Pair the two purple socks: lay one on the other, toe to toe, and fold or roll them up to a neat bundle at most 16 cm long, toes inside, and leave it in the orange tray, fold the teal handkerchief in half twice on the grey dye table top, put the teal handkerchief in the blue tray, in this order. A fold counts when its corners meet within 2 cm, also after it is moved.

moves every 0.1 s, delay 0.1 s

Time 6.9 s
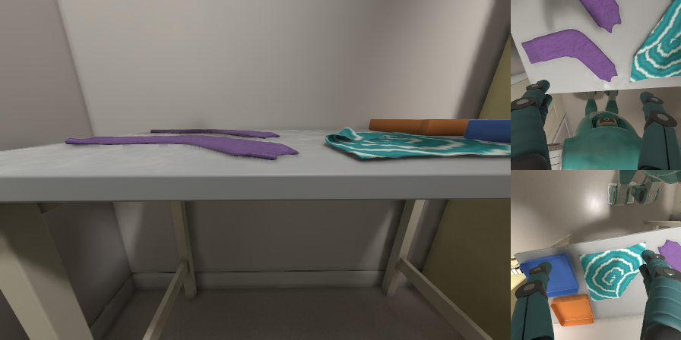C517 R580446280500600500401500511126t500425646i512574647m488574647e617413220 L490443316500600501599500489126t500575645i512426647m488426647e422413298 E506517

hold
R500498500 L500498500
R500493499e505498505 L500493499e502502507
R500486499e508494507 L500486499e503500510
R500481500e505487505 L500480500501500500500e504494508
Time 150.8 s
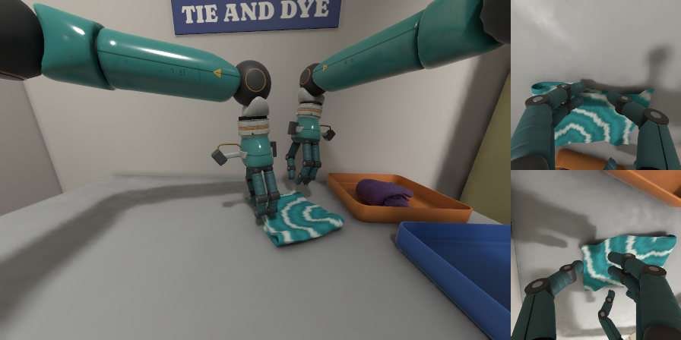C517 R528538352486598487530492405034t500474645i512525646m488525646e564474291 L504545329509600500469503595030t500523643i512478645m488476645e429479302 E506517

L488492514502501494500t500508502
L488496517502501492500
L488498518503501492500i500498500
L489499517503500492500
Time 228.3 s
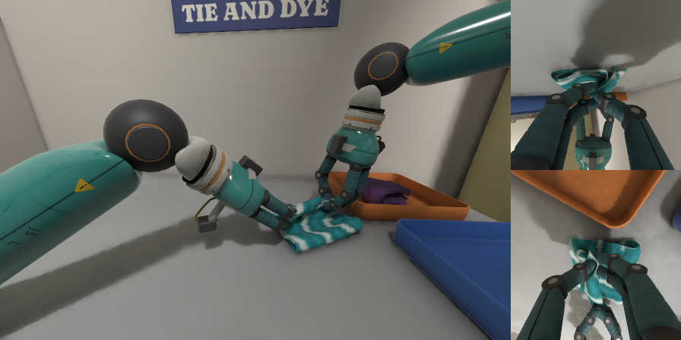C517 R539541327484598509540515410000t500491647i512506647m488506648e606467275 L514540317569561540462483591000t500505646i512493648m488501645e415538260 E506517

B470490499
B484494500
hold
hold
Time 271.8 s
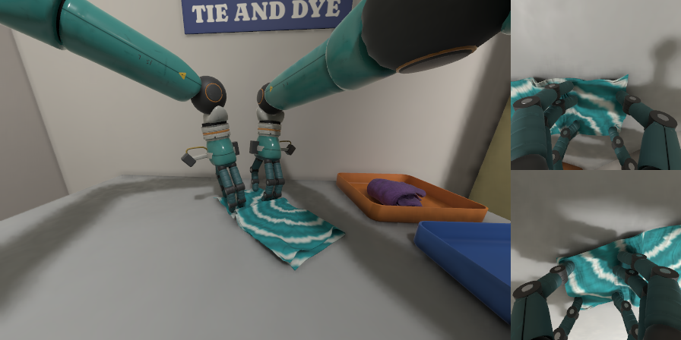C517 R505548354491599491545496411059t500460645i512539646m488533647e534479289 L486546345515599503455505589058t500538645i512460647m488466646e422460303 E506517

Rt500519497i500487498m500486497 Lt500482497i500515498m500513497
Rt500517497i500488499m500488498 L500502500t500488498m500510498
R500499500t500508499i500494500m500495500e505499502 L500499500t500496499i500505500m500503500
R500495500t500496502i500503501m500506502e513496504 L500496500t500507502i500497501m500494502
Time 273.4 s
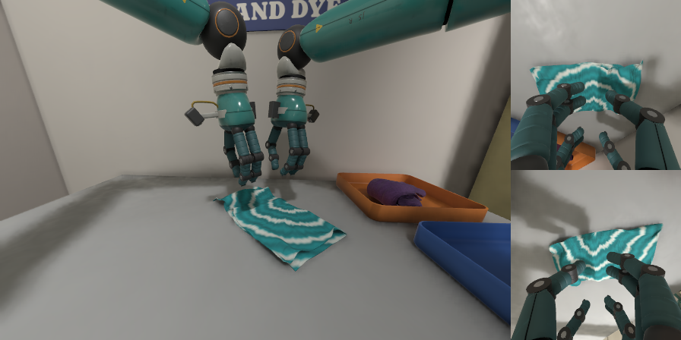C517 R516527342493600494550498414030t500476645i512524646m488523647e573463293 L495526331510599504449502586028t500522645i512476646m488478646e424445300 E506517

hold
Lm500499500
hold
R499504501 L500503500
R499508501500499500500 L500508500
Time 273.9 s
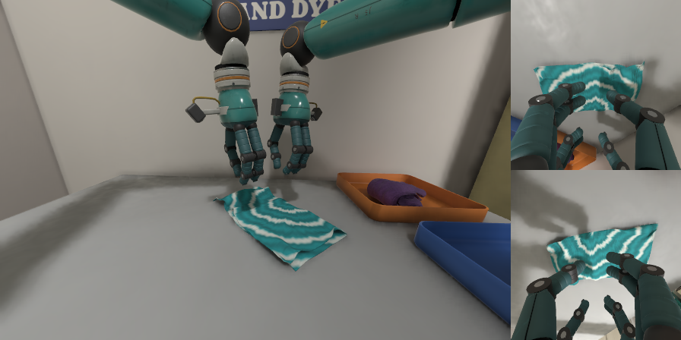C517 R517526341492599493550498414030t500476645i512523646m488523647e574463292 L496525330509600503449502586030t500524645i512477647m488477647e424445300 E506517

R499515501500498500500 L500515500500499500500
R498521502500498500500 L500520500500498500500
R497525502500498500500 L499525500500497500500
R497527503501497500500 L499526500500497500500
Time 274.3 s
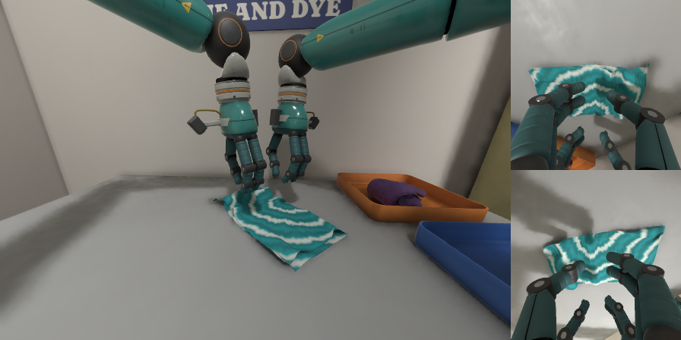C517 R516532342492599493552498415030t500476645i512523646m488523647e573466293 L496531330509600503448502585030t500524645i512477647m488477647e425448301 E506517

R498527503501497499500 L500526500500498500500
R498525502500498499500 L500525500500498500500
R498521501500498500500 L499521500500498500500
R498516501 L499515500
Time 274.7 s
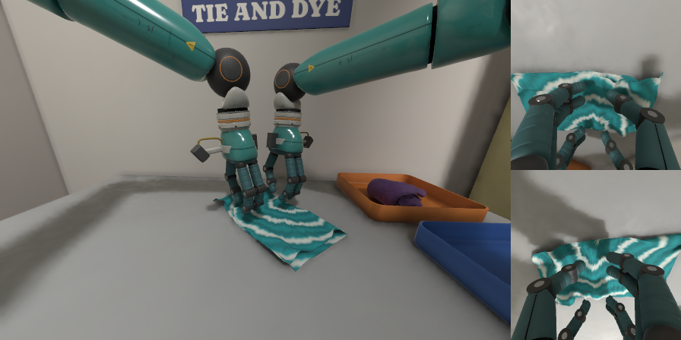C517 R515543343493600493556497417030t500476645i512523646m488523647e569473293 L496542330509600503444502583030t500524645i512477647m488477647e426454303 E506517

R499510501 L500510500
R500506500 L501506500
R500504500 L500504500i500499500
hold
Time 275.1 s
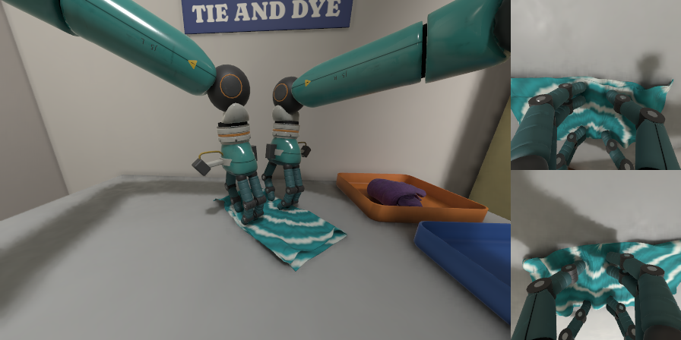C517 R514548343493600493557498418030t500476645i512523646m488523647e568476293 L496546330509600504444502583029t500524645i512478646m488477647e427456303 E506517

hold
R500503500t500504500i500497501m500495500 Lt500495500i500504500m500505500
L499502500
Rt500504500i500496501m500495500 Lt500495500m500505500
Rt500504501i500496501m500495500 Lt500495500i500503501m500505500
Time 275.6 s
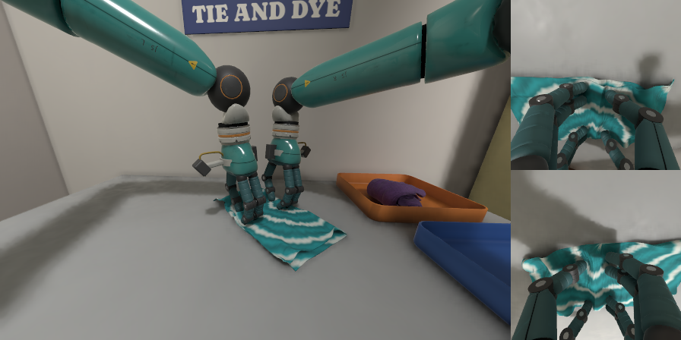C517 R514548343493600493556498418025t500479645i512521646m488520647e568476293 L496546330509600504444502583024t500521645i512480646m488480647e427456303 E506517

R500502500t500504500i500496500m500495500 Lt500495500i500503501m500505500
Rt500505500i500496500m500495500 Lt500496500i500504501m500505500
Rt500505500i500496500m500495500 Lt500495500i500504500m500505500
Rt500505500i500496501m500495500 Lt500496500i500504500m500505500
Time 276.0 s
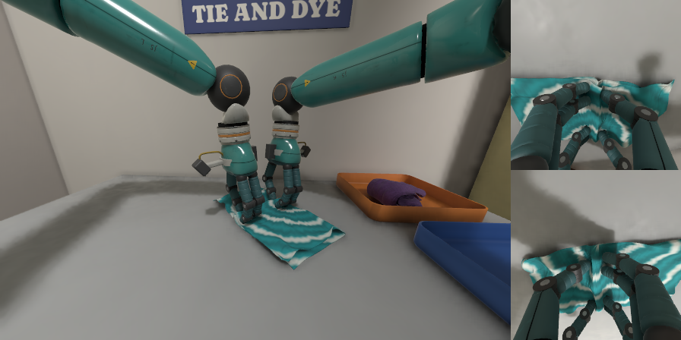C517 R514548343493600493556498418015t500484645i512517646m488514647e568475293 L496546330509600504444502583014t500515645i512484646m488486647e427456303 E506517

Rt500505500i500496501m500495500 Lt500495500i500504500m500505500
Rt500505500i500496500m500494500 Lt500495500m500506500
Rt500505500i500495500m500494500 Lt500495500i500504501m500506500
Rt500505500i500495500m500493499 L499503501t500494499m500506499
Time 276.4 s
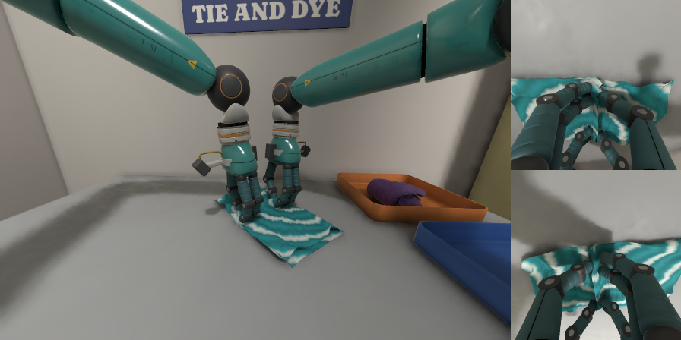C517 R514548343493600493556498418006t500489646i512513647m488510647e568475293 L496546330509600504444502583006t500511646i512487646m488491647e427456303 E506517

Rt500501500i500495500m500493499 Lt500499499i500501500m500507499
Ri500494499m500498499 L499503501t500498499i500502499m500506499
Ri500493499 Lt500491496i500507497m500507496
Lt500485493i500511496m500511494
R501503501t500505498i500496498m500495498 Lt500481491i500514495m500514493
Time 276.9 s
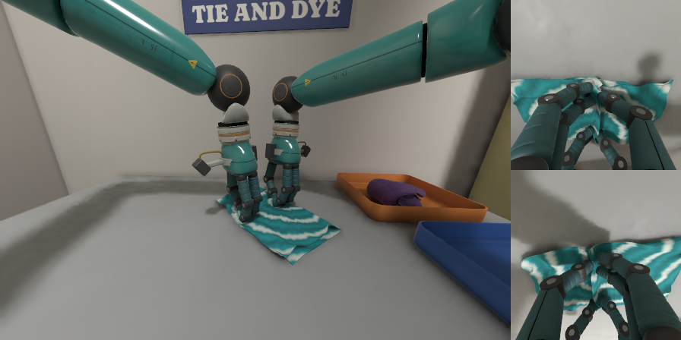C517 R514548343493600493557498418002t500489646i512509647m488507647e568475293 L496546330509600504444502583003t500511646i512488646m488493647e427456303 E506517

Rt500512495i500492496m500490496 L499502500
Rt500517492i500488494m500486494
R501502500t500517491i500487494
Rt500516492m500486494 L499503500
R501502501
hold
